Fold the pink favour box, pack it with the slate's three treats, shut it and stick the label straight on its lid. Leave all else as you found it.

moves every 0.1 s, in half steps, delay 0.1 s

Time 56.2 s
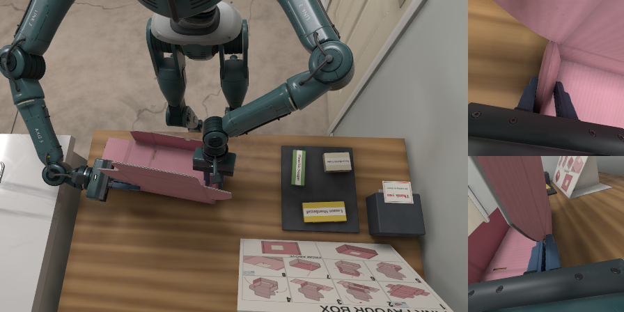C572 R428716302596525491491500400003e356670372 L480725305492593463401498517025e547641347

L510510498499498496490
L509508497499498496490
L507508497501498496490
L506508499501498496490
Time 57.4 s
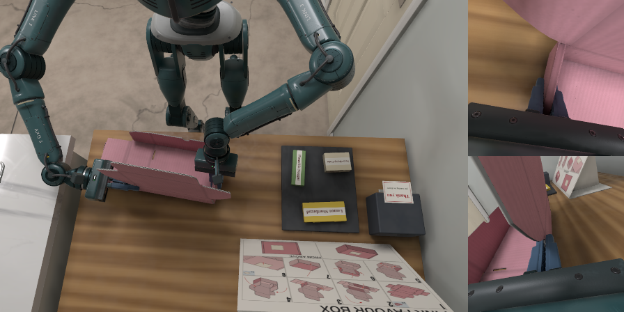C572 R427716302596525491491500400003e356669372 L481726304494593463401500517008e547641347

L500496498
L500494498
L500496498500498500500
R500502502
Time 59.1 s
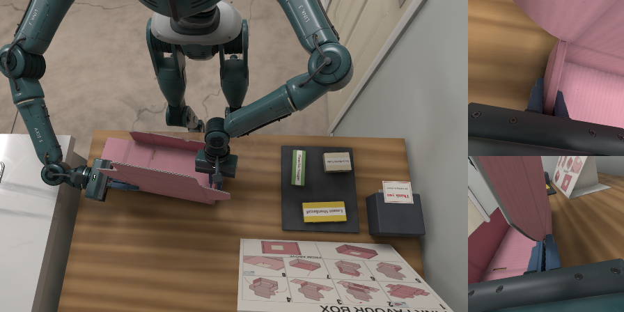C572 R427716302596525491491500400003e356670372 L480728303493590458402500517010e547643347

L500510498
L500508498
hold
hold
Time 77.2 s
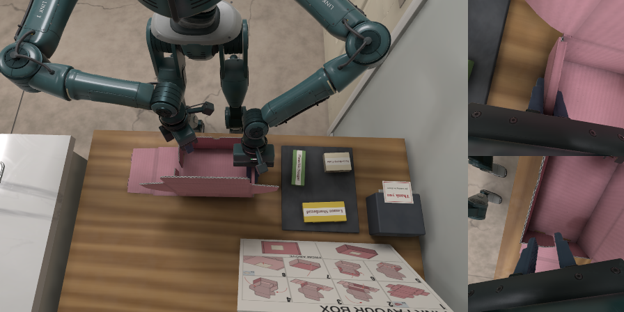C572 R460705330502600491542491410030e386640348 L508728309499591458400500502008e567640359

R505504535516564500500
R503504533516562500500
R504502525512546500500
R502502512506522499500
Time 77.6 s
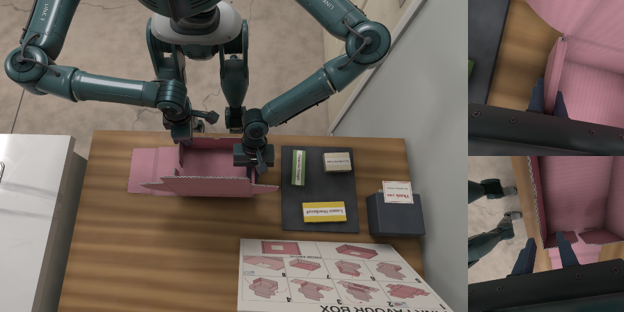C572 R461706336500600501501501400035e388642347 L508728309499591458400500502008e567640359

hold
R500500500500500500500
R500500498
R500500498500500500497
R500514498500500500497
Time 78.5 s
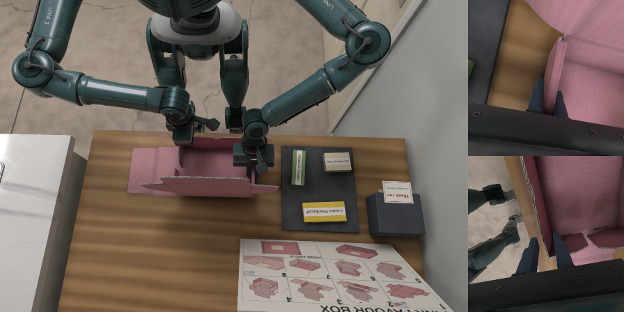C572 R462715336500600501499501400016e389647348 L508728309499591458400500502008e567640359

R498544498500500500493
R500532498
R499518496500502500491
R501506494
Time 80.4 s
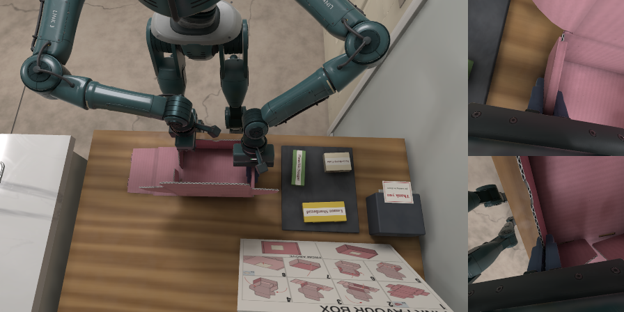C572 R462721335500600501498501400003e389650348 L508728309499590457400500502009e567640359

R500504498500500500500
hold
hold
L500508500496500499490
hold
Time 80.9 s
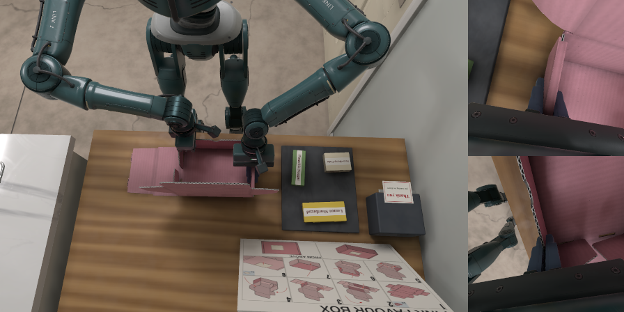C572 R462721335500600501498501400003e389650348 L508728309499590457400500502009e567640359

hold
R500504498500500500512
R501504496
R501502492500500500524
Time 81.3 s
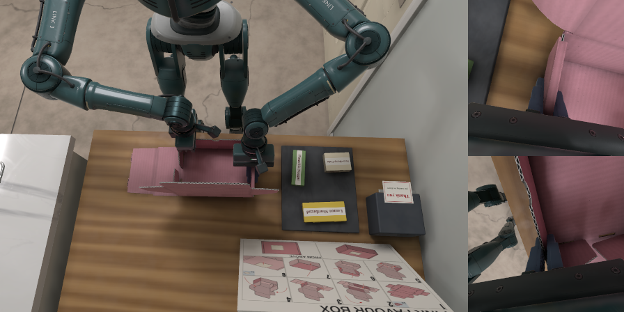C572 R462722335500600501498501400015e389651348 L508728309499590457400500502008e567640359

R499498492
R497498491500500500511
R479496493
R462492496500500500504e465486505
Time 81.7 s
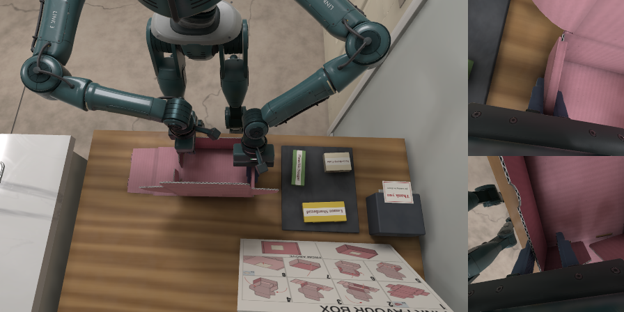C572 R460721333500600501498501400034e388650349 L508728309499590457400500502008e567640359

R450490496e454482507
R452488499
R460470498500498500500
R468450497500496498497
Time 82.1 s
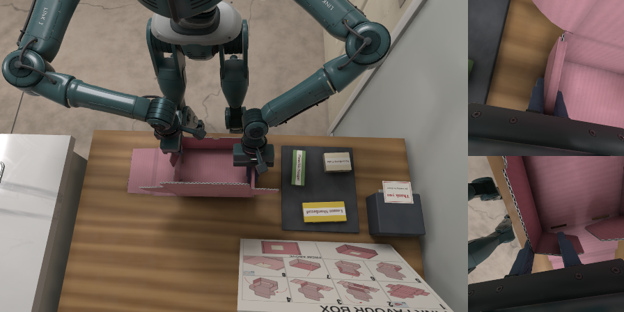C572 R450718333500600500499500400038e379646350 L508728309500590457400500502008e567641359

R469440493499490494500
R461444490496486485486
R442462481494480473500 L502508498
R425482472492476460485
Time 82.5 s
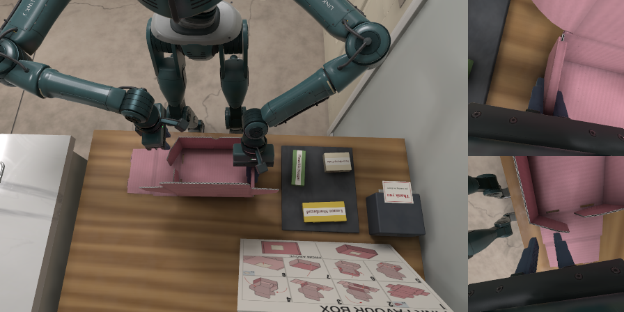C572 R442707331511599499508498400024e365642356 L507728309499590457400500502008e567641359

R414494469491474454500
R413498471489474454491
R415508471489476456500
R417520473492482460495
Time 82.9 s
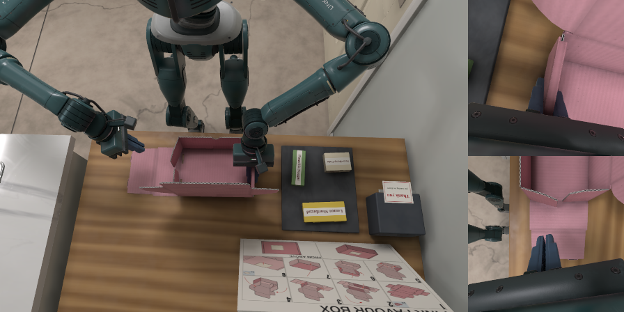C572 R424706325544590498524486404002e344647374 L508728309500590457400500502008e567641359

R423542476497492467500
R432560481502500474500
R439576487505506481500
R449576490506510485500e500528514
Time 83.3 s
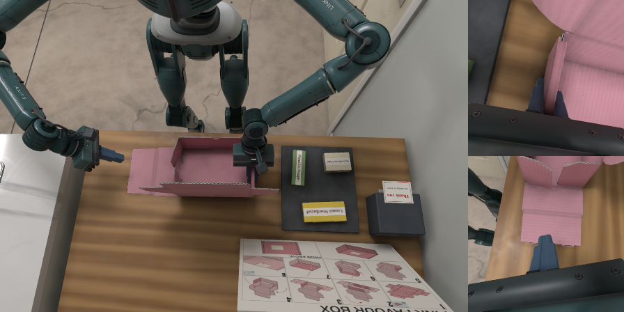C572 R409718321561579500522483404000e339654383 L508728309500590457400500502008e567641359

R469550493
hold
hold
R500500500
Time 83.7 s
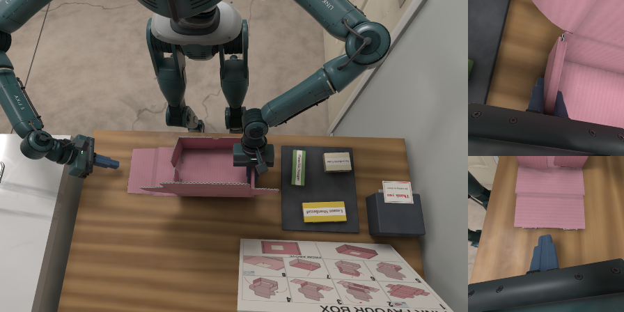C572 R405724320564577500519484403000e339656384 L508728309500590457400500502008e567641359

R506500503501502504513
R532498515503510523500
R562494530504516541527e509460469
R577490536504520551500
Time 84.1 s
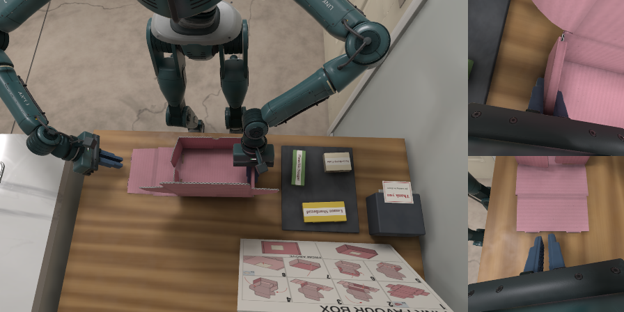C572 R411723323551586497515488402019e340652381 L508728309500590457400500502008e567640359

R579490538506522555500
R579492538506522555511
R577490536504522555500
R573492527501520545505
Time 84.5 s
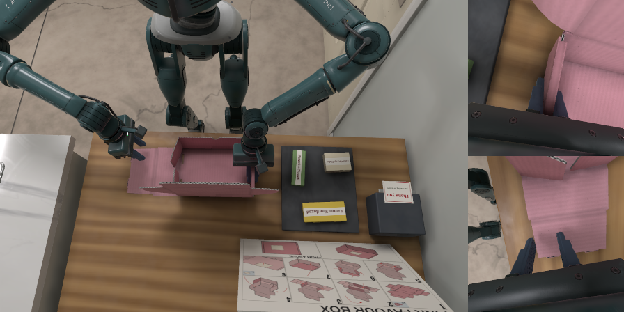C572 R429721332509599493503493400041e354646364 L508728309500590457400500502008e567640359

R562498516500512526500
R554504504502506512500
R551508498
R555508494502500500510
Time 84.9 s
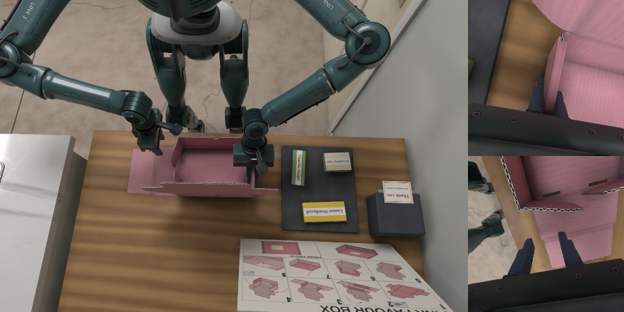C572 R440721333499600493499493400041e369647354 L508728309500590457400500502008e567640359

R554506490
R554502488502500498504
R554500490504500499500
R555498496506500499489
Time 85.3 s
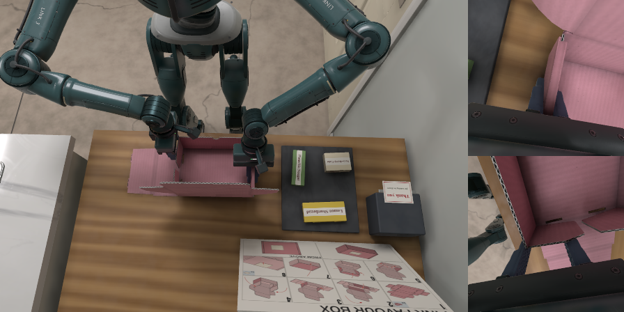C572 R451722331500600495499495400054e380649350 L508728309500590457400500502008e567640359

R556498503506500499500
R547500507506500499477
R531504509
R519504509504500501490
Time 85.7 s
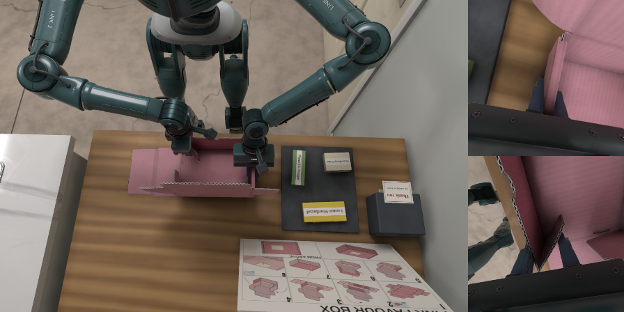C572 R460722333500600499499499400031e388651349 L508728309500590457400500502008e567640359

R512506512504500501485
R507506509502500498490
R503504505502500498491
R500502500502500500492
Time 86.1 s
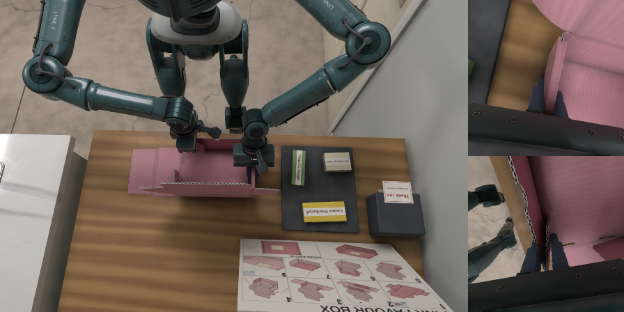C572 R462723335500600501499501400016e390651349 L508728309500590457400500502008e567640359

R500500500500500500492
R500500502500500500495
R500500502502498500495
R500500502502498500495
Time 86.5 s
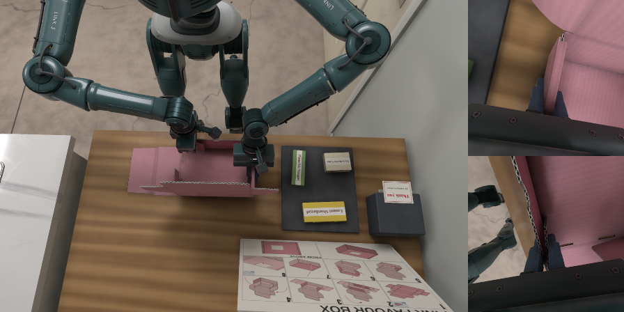C572 R462723335500600500498500400009e390651349 L508728309499590457400500502008e567640359

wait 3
R500500500502498500510
R500500500502498500503
R500500498502498500512
R501500496
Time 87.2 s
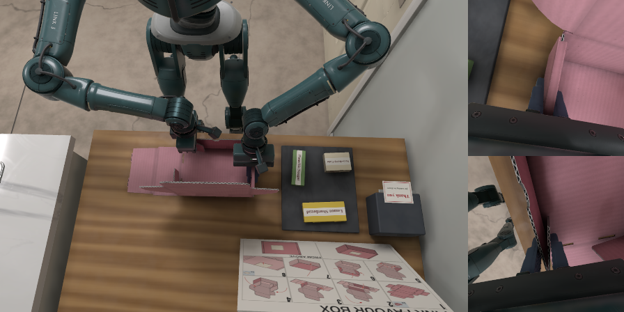C572 R462723335500600500498500400019e390651349 L508728309499590457400500502008e567640359

R501482494
R501448496
R489428494499498496500
R467430489498494488509
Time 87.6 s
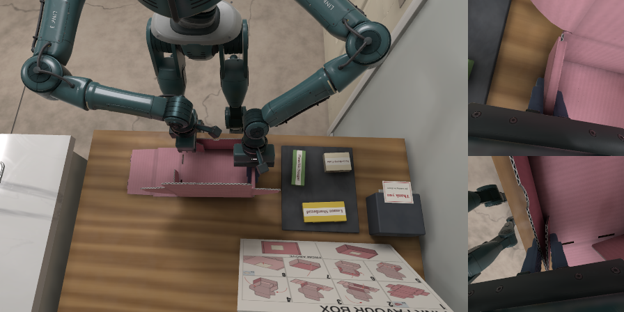C572 R462716334500600501499501400013e388647348 L508728309499590457400499501008e567640359

R440452483497488479500
R422474478494484473494
R413488475493484469489
R409494476493482467500e382504571
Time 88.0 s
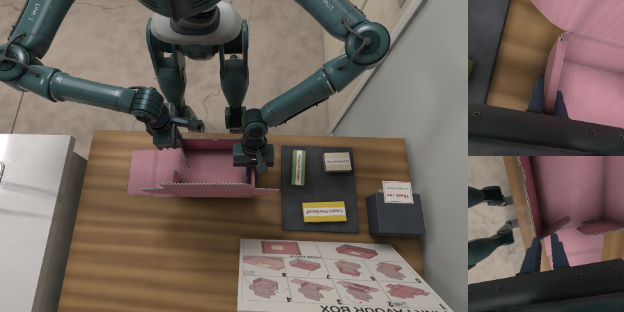C572 R449707330517599498508497400011e365646356 L508728309500590457400500501008e567640359

R407496476495482467497
R407498474493482467500
R409504474493484467495
R408512478495486469500
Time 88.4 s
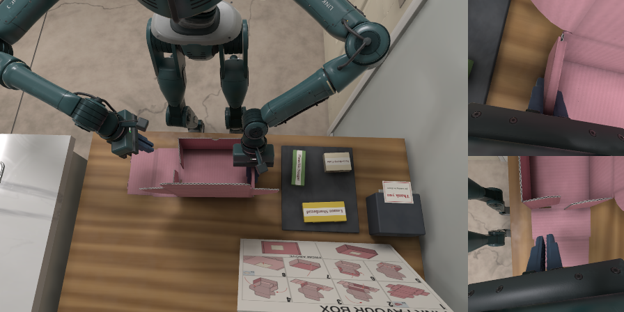C572 R430706325541591498519490402000e345648372 L508728309500590457400500502008e567641359

R414528481496490471500
R424550484498494475500
R433568488499500480500
R440578493500504484500
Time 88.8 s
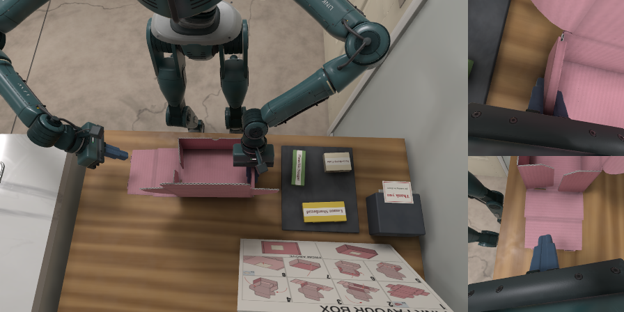C572 R412714322558581500522484404000e339654383 L508728309500590457400500502008e567641359

R456564495502504488500
R478532497
R496508497
hold
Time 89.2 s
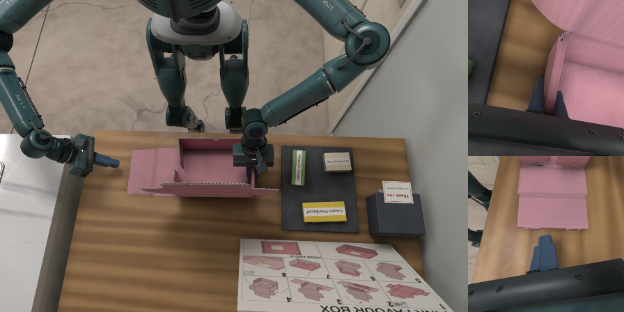C572 R405724321564576500519484403000e339658385 L508728309500590457400500502008e567641359

hold
R502500500
L502508500498502502500
L502506500497502508500
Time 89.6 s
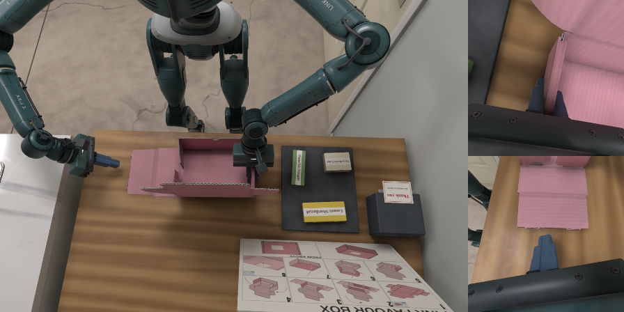C572 R405724321564577500519484403000e339658385 L508728309499590457400500502008e567641359

L504506501498502516500
L504504501497500520500
R504500501 L504504501497500518500
R525502498 L502504500
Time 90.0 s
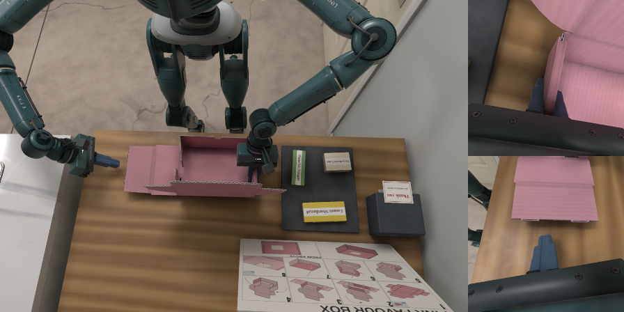C572 R405724321564577500519484403000e339658385 L508728309489590457401488501008e571641363

R547506495500498500500 L502504500497502504500
R559508495
R555502494500498500500e518502474
R543476496494492501500 L500504500497502495500
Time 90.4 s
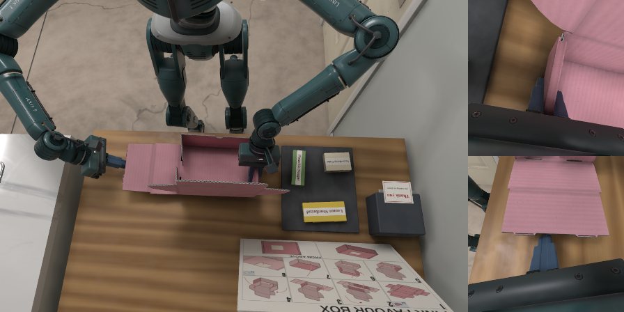C572 R416725320564577501520484403000e343659380 L508728309487589457401487502008e572641364

R533450499486484500500 L500504500498502490500
R536440501480476501500 L492506499496502489500
R540442500475470504500 L492506499497502491500
R547448499472464508500 L494506499497500491500
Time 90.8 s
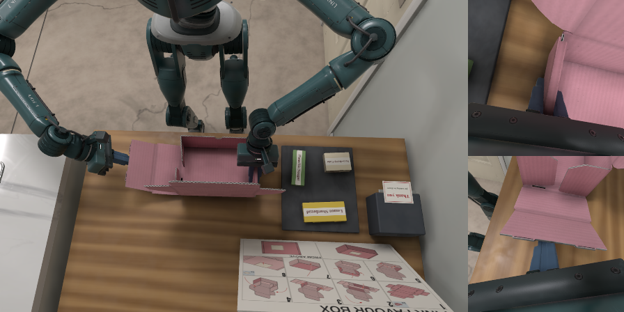C572 R423714320563578500535472411000e343655378 L508728309495590457400495502008e569641361

R549454499472460510500 L494506499498500490500
R553458500472460512500
R555462500471460516500 L498506500496498497500
R557470501473460518500
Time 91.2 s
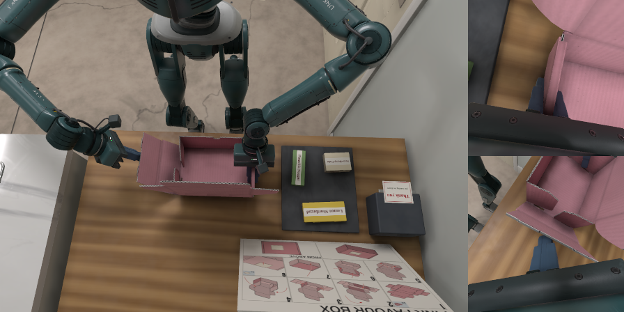C572 R433705320556583500561459432000e348652371 L508728309499590457400500503008e567641360

R555478500477460519500
R555484500479460519500
R551488500479462519500
R544494501483464520500e549476459
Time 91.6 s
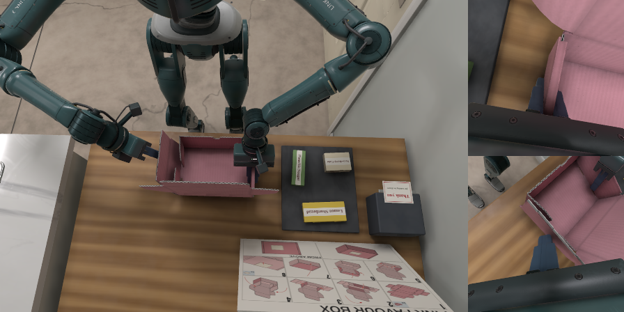C572 R444701320544590500582460460000e358649361 L508728309499590457400500503008e567641360

R538500502487468520510
R538506502489470521507
R538510500489472519512
R529514498491474519500
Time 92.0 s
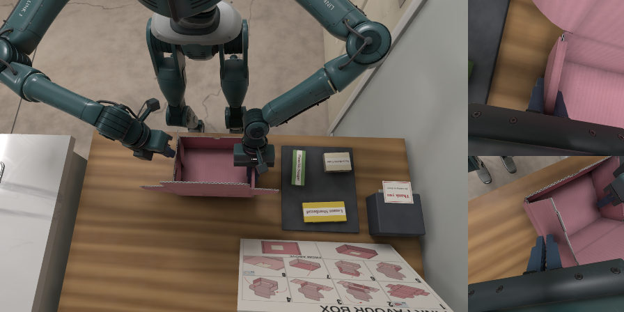C572 R452702320531595500594470483004e369645354 L508728309499590457400500503008e567640359

R516518500495480517528
R508522501497482518500
R506522501497486518524
R502524500499490520500
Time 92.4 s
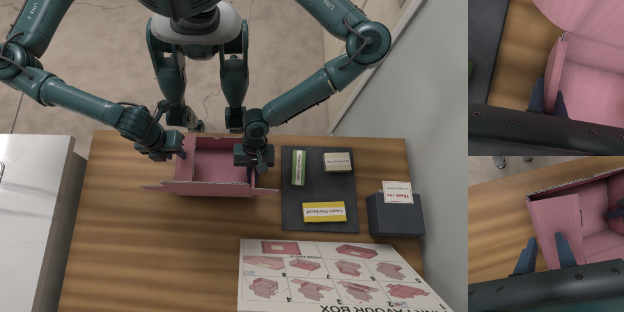C572 R454706320517599500598483497040e377644351 L508728309499590457400500503008e567640360

R500526502501494518516
R497532504501498520500
R500536502499500518491
R503536496496500516500
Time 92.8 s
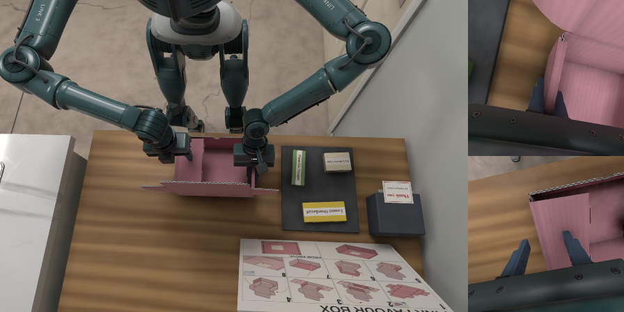C572 R454711320504600499600496500053e384644348 L508728309499590457400500503008e567640359

R506532487493500509490
R501534478487502506500
R496534475483502504500
R493528483486502502500
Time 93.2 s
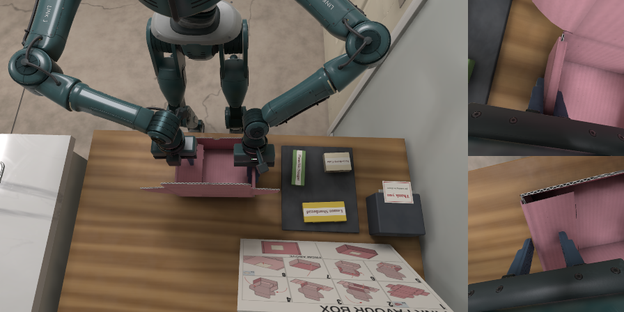C572 R456717317499600491600501500043e387645348 L508728309500590457400500501008e567641359

R497512491
hold
hold
R496512487490502502500
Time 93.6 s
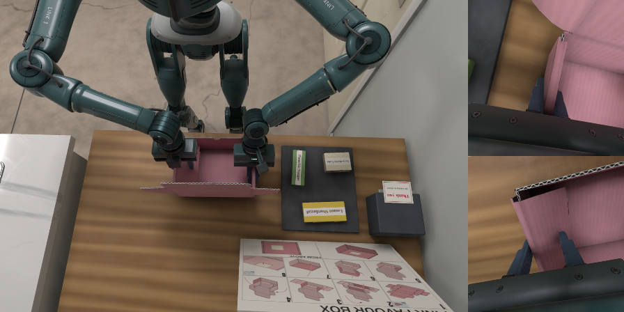C572 R456718316500599488600500500043e387646348 L508728309500590457400500502008e567641359

R494522475479502503500
R494528471473500502500
R494528473474500500500
R495532479478500501500
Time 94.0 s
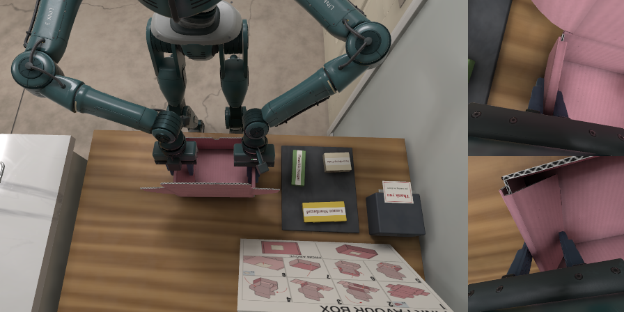C572 R455723311499596471600501499043e387647348 L508728309500590457400500502008e567641359

R496530483482502501489
R496518489488500502500
R491506495494500501484
R486500498
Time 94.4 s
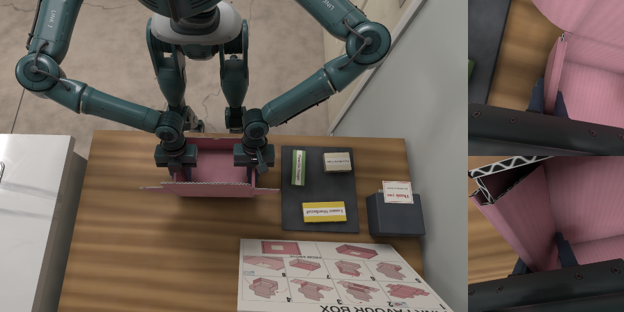C572 R454727309499593462600501499024e386649349 L508728309499590457400500502008e567641359

R488498500500500500490
R486498500500500502490
R488498500500500502494
R490498498
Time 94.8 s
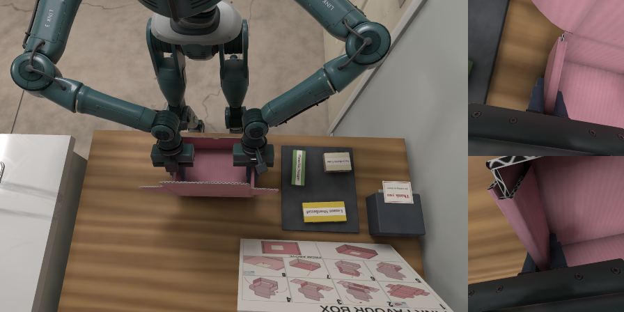C572 R452726309499593462600500499011e384649349 L507728309499590457400500503008e567641359

hold
R494500497502500502495
R494500497502500502495
R496498499500500500495
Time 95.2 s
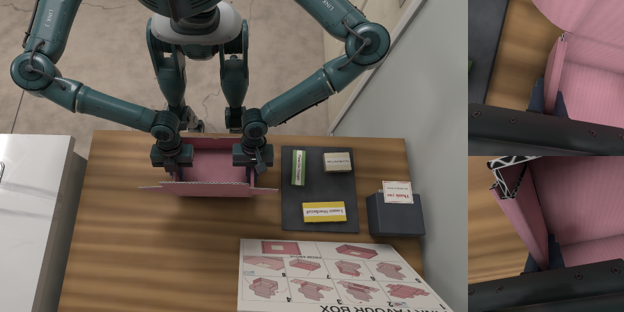C572 R451726309498593462600501499009e384649349 L507728309499590457400500502008e567641359

hold
hold
hold
R495506495494500499509 L506508499498500500509
R495514495488500500500
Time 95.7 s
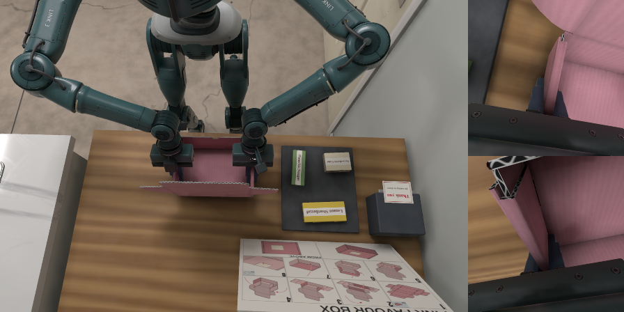C572 R451726309498593462600501499009e384649349 L507728309499590457400500502008e567641359

R495518495488500500500 L504512499
R496524499 L504516499
R496526501 L504522499
R496526501 L506524499
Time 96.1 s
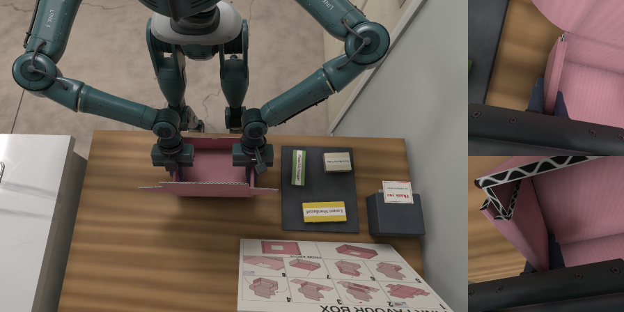C572 R451728308498590456600501498010e385650349 L507728309499590457400500502009e566641359

R496526501 L506526499
R496524499 L506524499
R496514499 L506516499
R496506499 L504508499
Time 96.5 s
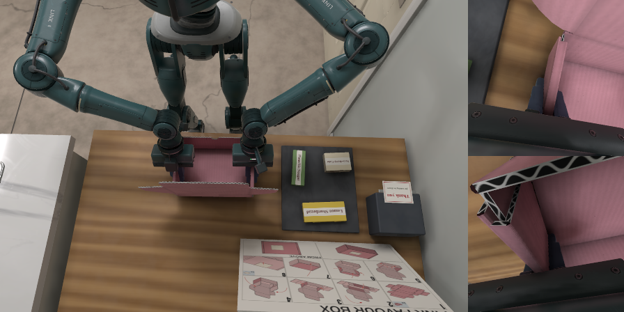C572 R451728309498590457600501498010e385650349 L507728309499590457400500502009e566641359

hold
R496504499 L504506499
hold
hold
R496504499498498500523 L504506499496502499523
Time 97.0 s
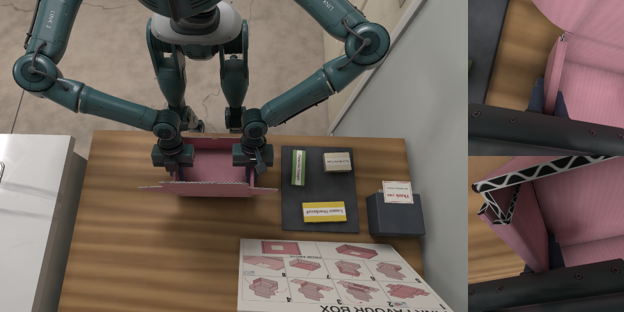C572 R451728309498590457600501498009e385650349 L507728309499590457400500502009e567641359

hold
hold
hold
hold
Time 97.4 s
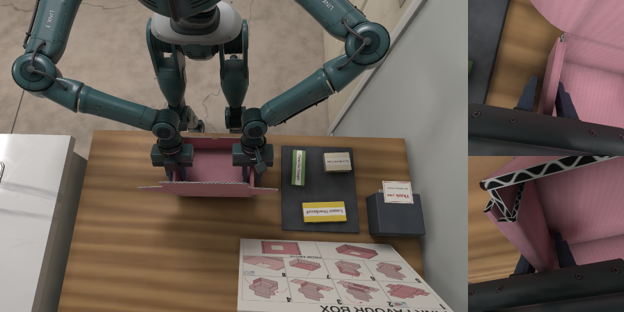C572 R451728308499590457600501499032e384650349 L507728309500590456400501502032e567641359

hold
R499494506 L505496507
R499468518 L505474517500500500500
R500438528506500499500 L504446525506500501500e518464513
R497416534516500498500 L500422526514500500500
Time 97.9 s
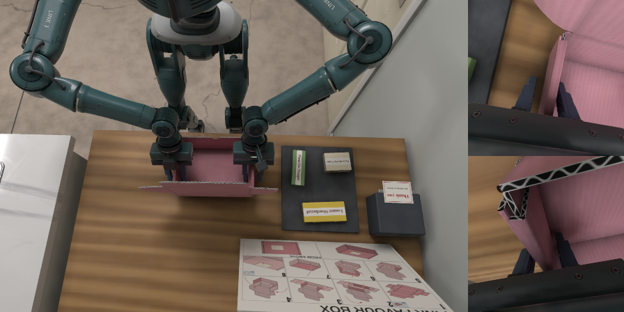C572 R451724311499590457600501499033e382646349 L508725311500590457400501502032e569637361

R485414532525506498500 L507420521520494501503
R472420526527514494500 L518428515524484502500
R454426521526530490503 L542444506525464506510
R432430518524546486500 L574466495521438509500
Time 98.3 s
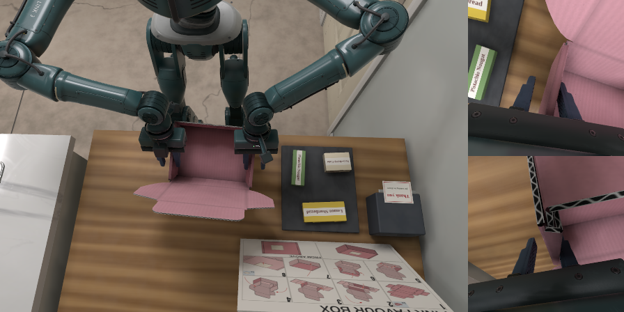C572 R447706317499596473600498492034e375638351 L509709315500596471400498495044e572629364

R410434517525558484500 L609490478519416507507
R500500500500500500500 L500500500500500500500
R500510498498494502497 L502508502497506495500
hold
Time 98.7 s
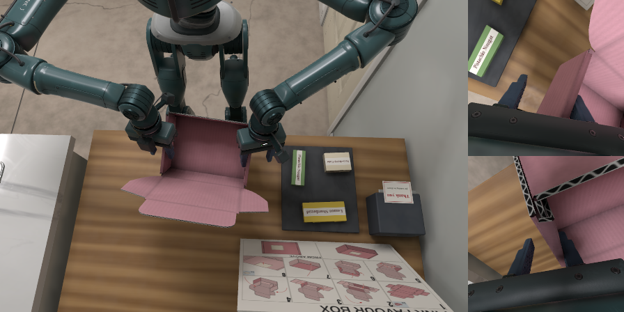C572 R445699319501598482597494475049e374636351 L509703315493597477404487477060e574629367

hold
R496498499
L506502499501496496500
hold
